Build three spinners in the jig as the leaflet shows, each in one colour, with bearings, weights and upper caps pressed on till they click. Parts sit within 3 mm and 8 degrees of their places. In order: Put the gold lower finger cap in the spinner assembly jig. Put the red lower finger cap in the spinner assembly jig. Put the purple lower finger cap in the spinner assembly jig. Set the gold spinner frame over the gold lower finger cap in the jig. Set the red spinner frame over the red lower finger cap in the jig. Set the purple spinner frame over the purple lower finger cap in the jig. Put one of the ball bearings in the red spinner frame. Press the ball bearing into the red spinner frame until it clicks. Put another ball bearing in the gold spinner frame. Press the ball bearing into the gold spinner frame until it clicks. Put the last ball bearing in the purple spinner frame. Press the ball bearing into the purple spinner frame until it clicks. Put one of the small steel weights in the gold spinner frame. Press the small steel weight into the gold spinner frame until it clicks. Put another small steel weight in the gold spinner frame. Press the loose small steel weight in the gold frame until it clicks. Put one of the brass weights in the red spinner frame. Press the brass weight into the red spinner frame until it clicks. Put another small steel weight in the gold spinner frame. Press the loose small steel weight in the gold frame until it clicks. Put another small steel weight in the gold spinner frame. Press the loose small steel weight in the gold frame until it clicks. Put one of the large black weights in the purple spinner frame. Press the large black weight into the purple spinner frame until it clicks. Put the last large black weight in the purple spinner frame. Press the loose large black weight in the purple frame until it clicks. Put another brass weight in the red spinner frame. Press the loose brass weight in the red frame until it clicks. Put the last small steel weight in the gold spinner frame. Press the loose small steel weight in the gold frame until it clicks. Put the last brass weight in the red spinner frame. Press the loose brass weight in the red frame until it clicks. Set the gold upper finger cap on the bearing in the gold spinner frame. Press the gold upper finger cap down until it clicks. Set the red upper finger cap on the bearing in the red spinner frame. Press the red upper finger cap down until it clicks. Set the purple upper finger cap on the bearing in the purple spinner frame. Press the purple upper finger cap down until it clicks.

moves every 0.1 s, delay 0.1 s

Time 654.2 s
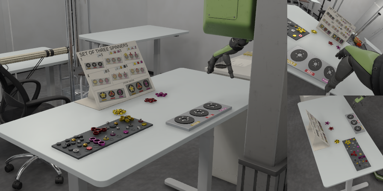C518 R587614673500600500427500569096t515488623i521606624m504606625r487607622e645509635

hold
Rm500498500
Ri498500500m500481499r500489501
Ri496500500m500456485r500458494
Ri495500500m502445462r502437467
Rm502458456r503449447
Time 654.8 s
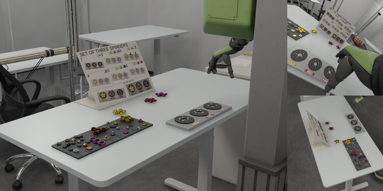C518 R587614673500600500427500569086t515488623i518605624m504573618r487578620e645509635

Ri498500500m502482468r502477457
Rr501496479
Rm500499494r500499493
Rm500500496r500500495
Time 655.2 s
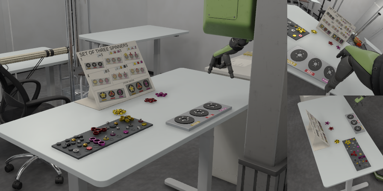C518 R587614673500600500427500569072t515488623i516605624m506544578r490540571e645509635

R500498500
R500493500e500493500
R500490500r500500499e500490500
R500492499e500492500
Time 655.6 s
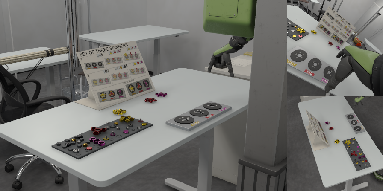C518 R587613674500600500427500569072t515488623i516605624m506544575r490540567e645508635

hold
hold
hold
hold
hold
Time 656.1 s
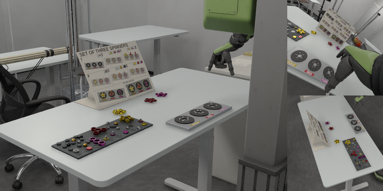C518 R587611673500600500427500569072t515488623i516605624m506544575r490540566e645506635

B500500503
B500500511
B500500523
R498499500 B500500536
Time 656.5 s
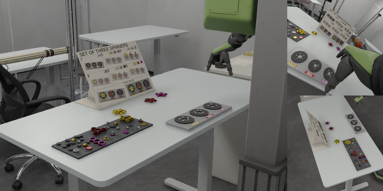C518 R584611673500600500426500567072t515488623i516605624m506544575r490540566e643506635

B500500547
B500500556
B500500563
B500500569
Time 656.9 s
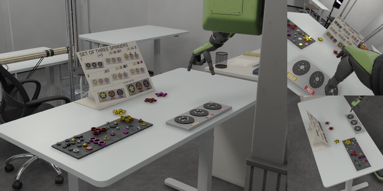C518 R561611673500600500417500555072t515488623i516605624m506544575r490540566e628505643

B500500573
B500500576
R499499499 B500500577
B500500576
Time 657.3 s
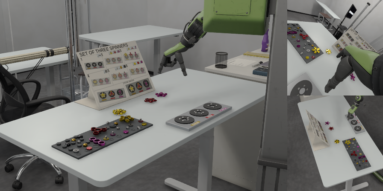C518 R529611666500600500406500535072t515488623i516605624m506544575r490540566e600505652

B500500572
B500500566
R501500500 B500500559
B500500551
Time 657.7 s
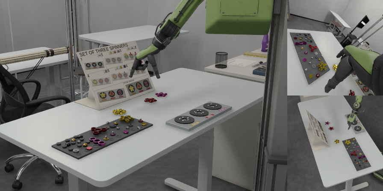C518 R499611652500600500401500515072t515488623i516605624m506544575r490540566e572505654

B500500540
B500500529
R501500501 B500500517
hold
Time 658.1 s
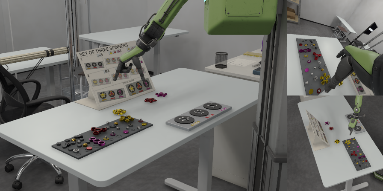C518 R485611643500600500400500503072t515488623i516605624m506544575r490540566e555505652

hold
Rt500502500i500499500 B500500500
Rt500506502i500495502m500500499
Rt500503501i500497501
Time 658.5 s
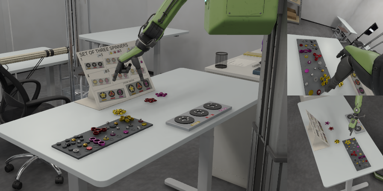C518 R485611643500600500400500503070t515489623i516604624m506544575r490540566e554505652

Rt500499500i499500500
hold
hold
Ri500501500m500500501
Rt500501500i500496501
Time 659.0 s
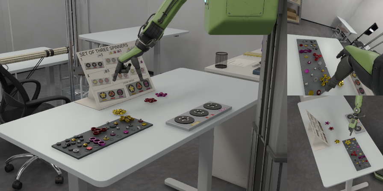C518 R485611643500600500400500503069t515490624i515603624m506544574r490540566e554505652

R500500501502501500500t500510501i500489501
R500500504504502501500t500513501i500488501
R499500508504504504500t500512498i500492499
R499500513505506507500t500510493i500492491
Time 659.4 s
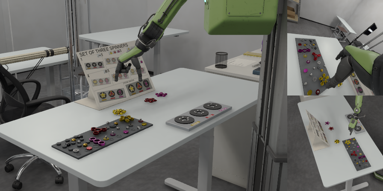C518 R485611644500600503400499504055t515498625i515593626m506544575r490540566e554506652

R501503517506509508500t500511486i500490485
R501508518507511509500t500511485i501490484
R501515513507513509500t501512489i502491490
R500522505506514507500t502512494i502490496
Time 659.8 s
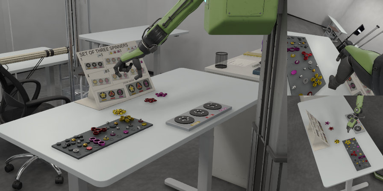C518 R484613651489599512402487516034t516513612i515580612m506544575r490540566e568519650

R497529494504513504500t501509498i501490499
R493534483501512501500t501510499i501489500
R488535473498510499500i500495500
R485534466497507498500i501495500
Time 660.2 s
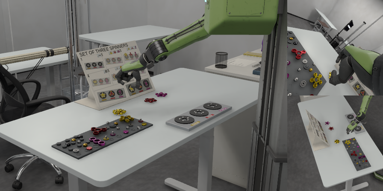C518 R484625650486597520408480534015t517525607i517568608m506544575r490540566e579550635

R483531463496504497500t500499500i500498499
R483527462495502497500t500503497i502488495m500500498r500500498
R483525460494501497500t500500499i500499500m500500499r501500500
R482524459494500497500t500506497i501493497r500500499
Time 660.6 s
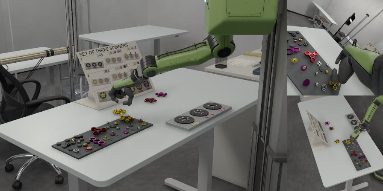C518 R477638634492599515410486542008t517529606i518562607m506544574r490540566e573572616

R482523459494499496500t500500501i499505502m500500501r500500501
R483523459494498497500
R486523464494498497500t500498502
R489522470495498497500
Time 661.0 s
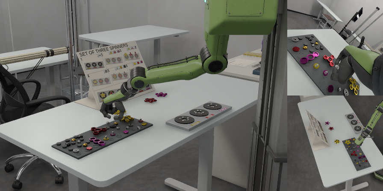C518 R469649616497600506409495542005t517532605i518561607m506544574r490540566e564582599

R493518480
R498514490498499499500
R501508496
R501503499
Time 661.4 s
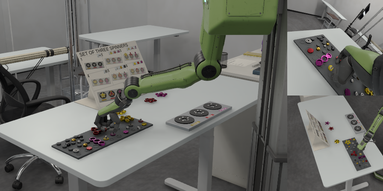C518 R466657607500600500408500540007t517531606i518563608m506544574r490540566e558584592

hold
hold
hold
R497501501
R495503501
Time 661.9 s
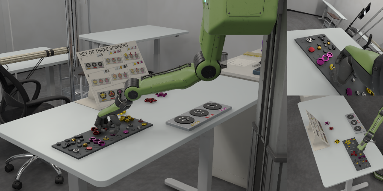C518 R466658606500600500408500540007t517531606i518563608m506544574r490540566e558585591

R495504501
R496505501
R498506501
R500506500t500504500i500496500
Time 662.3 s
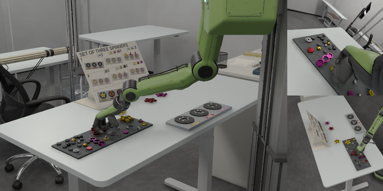C518 R464660607500600500408500540007t517531606i518563608m506544574r490540566e555585591

R500504500t500505500i500495500
R500503500i501495500
Ri501495500
Rt500501500i501495500
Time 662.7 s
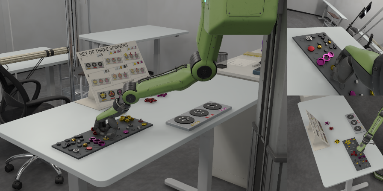C518 R464662607500600500408500540000t517536606i518558608m506544574r490540566e554585590

Rt500501500i500495500
Rt500502500i500495500
Rt500499500i500499500
Rt501501499i501497498m500500499r500500499
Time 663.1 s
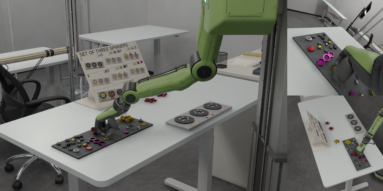C518 R464661607500600500408500540000t517536607i519554609m506544574r490540566e554585590

R500499500t501501498m500500497r500500497
R500494500t500504498i500496498
R502488501500501500500t500503499i500497499m500500497r500500497
R510481505499506499500i500498499m500500497r500500497
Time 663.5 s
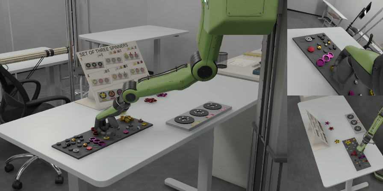C518 R464660607500600500408500540000t518536606i519553608m506544571r490540563e554585591

R520477511497511498500m500500497r500501498
R534480519496517497500
R546487525496522496500
R551491529496524496500
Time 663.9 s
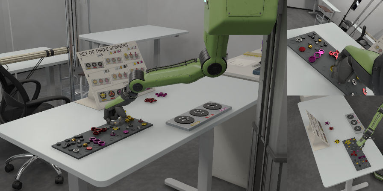C518 R475651613503600495418505558000t518536606i519554608m506544568r490541561e564583597

R551494529497524497500
R551496528498525497500i501497498
R551498528499527497500t500503498r500500499
R551499528500528497500t500504498i501496498m500500499r500501499
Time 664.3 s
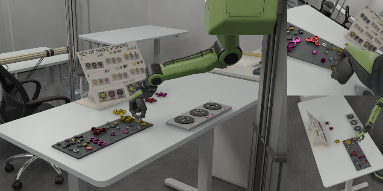C518 R498649625504599490446511583000t518536606i519554608m506544568r490541561e579575608

R552500528502529498500
R552501528503529498500r500501499
R551502528505528499500
R551503528506528500500t500503499i500497499
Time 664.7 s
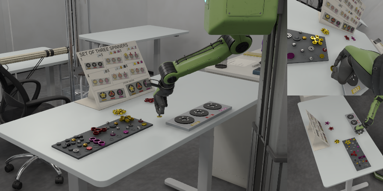C518 R521649637503600491486509599000t517536606i519553608m506544567r490542559e589566617

R550505527507527500500
R544507524506523500500r500499501
R537509520505519501500m500500501
R524510513504513501500
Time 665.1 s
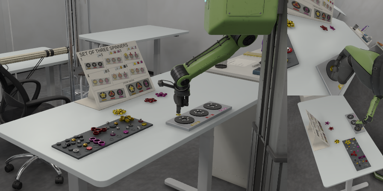C518 R542652649500600500523500597000t517536607i519553609m506544567r490542560e595560620

R513509506502508500500
R505505502501504500500
hold
hold
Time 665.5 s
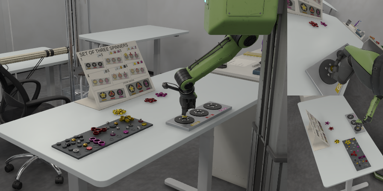C518 R547655651500600502534498594000t517536607i519553609m506544568r490541560e596560619

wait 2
R499502500500500500500
R499504500
R499505500
R499505500499501500500
